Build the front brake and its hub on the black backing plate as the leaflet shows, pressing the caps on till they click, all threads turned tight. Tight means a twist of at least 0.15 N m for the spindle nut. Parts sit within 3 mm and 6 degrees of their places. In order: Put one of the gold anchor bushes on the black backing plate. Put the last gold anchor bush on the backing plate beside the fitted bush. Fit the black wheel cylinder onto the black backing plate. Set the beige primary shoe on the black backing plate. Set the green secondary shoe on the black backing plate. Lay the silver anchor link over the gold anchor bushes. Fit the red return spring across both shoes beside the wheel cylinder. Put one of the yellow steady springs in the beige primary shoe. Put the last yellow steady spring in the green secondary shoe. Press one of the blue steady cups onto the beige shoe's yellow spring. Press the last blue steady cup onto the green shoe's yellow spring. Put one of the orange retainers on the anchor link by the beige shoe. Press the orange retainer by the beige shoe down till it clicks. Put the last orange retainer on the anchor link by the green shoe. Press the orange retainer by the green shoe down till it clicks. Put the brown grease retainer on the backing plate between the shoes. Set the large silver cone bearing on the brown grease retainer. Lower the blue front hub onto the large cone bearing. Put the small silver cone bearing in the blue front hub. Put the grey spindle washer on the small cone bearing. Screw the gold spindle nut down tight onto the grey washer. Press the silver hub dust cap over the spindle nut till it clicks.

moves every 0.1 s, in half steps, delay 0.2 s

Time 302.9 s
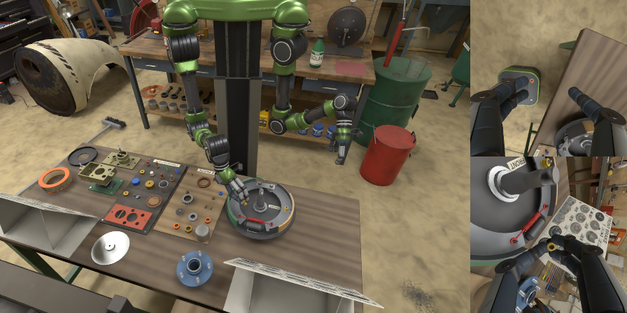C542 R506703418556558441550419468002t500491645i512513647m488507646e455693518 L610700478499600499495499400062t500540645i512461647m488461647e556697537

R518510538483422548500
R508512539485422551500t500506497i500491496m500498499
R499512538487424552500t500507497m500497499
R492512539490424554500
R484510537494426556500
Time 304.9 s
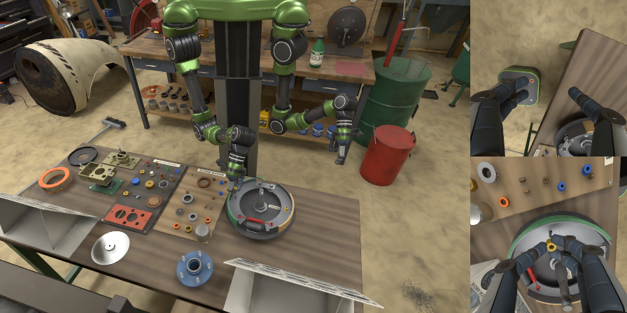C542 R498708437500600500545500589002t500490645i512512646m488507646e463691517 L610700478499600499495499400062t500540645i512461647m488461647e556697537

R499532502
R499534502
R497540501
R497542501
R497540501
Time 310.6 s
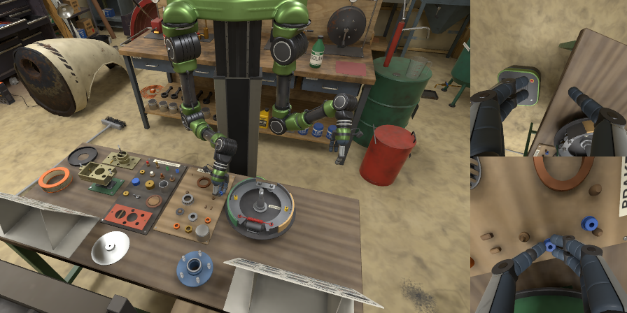C542 R481737457500600500545500589007t500488645i512511647m488512646e444697545 L610700478499600499495499400062t500540645i512461647m488461647e556697536

R539360480500498500500
R560360472500496500500
R584376460500494500500
R601394451502492501500
R616416444502490501500
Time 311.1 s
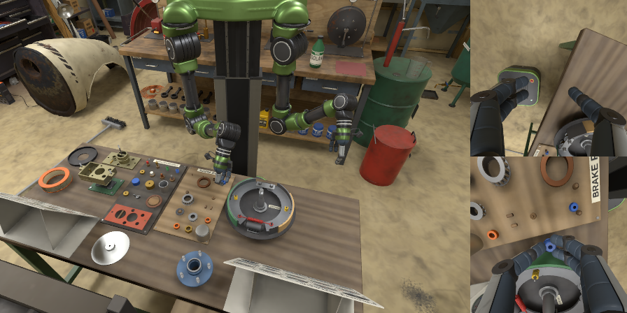C542 R488711454500600499544501590007t500488645i512511647m488512646e454695530 L610700478499600499495499400062t500540645i512461647m488461647e556697536

R627432438500490500500
R634448433501490498500
R637458432499490497500
R638466430499490497500
R638476430498490499500
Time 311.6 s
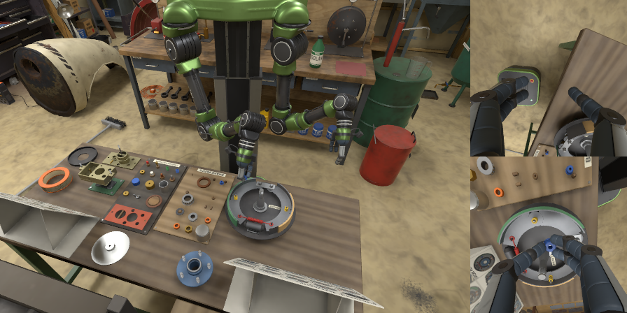C542 R511696442499600500538500592007t500488645i512511647m488512646e471687513 L610700478499600499495499400062t500540645i512461647m488461647e556697536

R637498432498490499500
R630526435498490499500
R606560447
R577586461499494497500
R542588478
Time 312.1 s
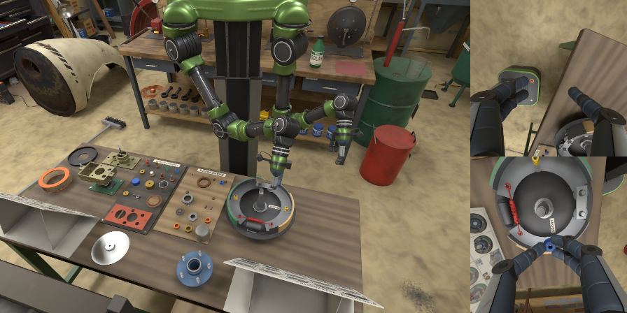C542 R540693427499600501531500595007t500488645i512511647m488512646e490672499 L610700478499600499495499400062t500540645i512461647m488461647e556697537

R518574492
R505546498
hold
hold
R496502503498500499500
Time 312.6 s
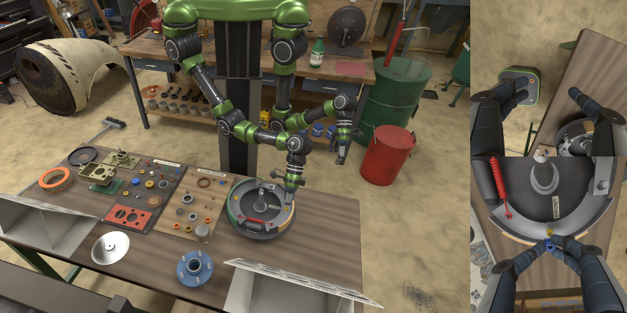C542 R551708422499600501529499596007t500488645i512511647m488512646e494668497 L610700478499600499495499400062t500540645i512461647m488461647e556697537

R496500503
hold
hold
R497508501504500500500
R496520503506500501500
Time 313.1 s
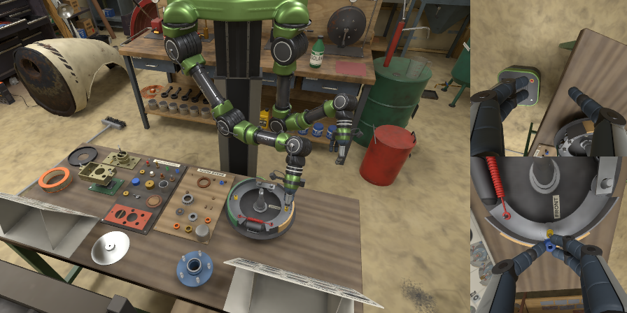C542 R551709422500600500529500596007t500488645i512511647m488512646e494668497 L610700478499600499495499400062t500540645i512461647m488461647e556697537

R496528503506500501500
R498532503
R499534502
R499536502
R497530501
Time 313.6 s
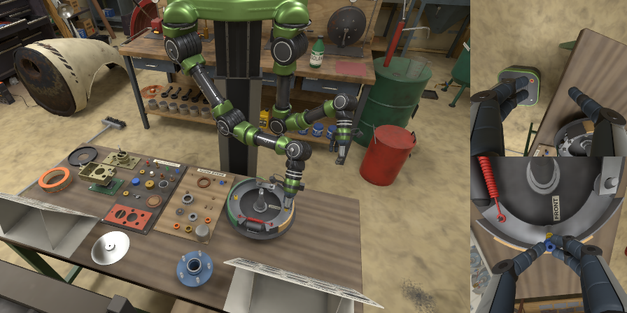C542 R550714422499600503529497596007t500488645i512511647m488512646e494668497 L610700478499600499495499400062t500540645i512461647m488461647e556697537

R497522501
R499520502
R499522502
R499522502t500506498m500494499
R499518502t500507497m500495499
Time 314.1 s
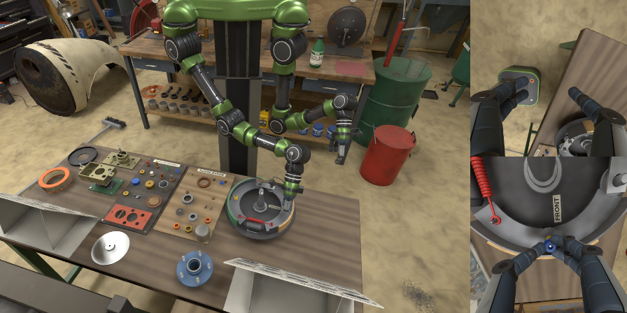C542 R550718422499600503529497596006t500488645i512511646m488511645e494668497 L610700478499600499495499400062t500540645i512461647m488461647e556696537

R499506502
R499496502
R500494500
R499494502
hold
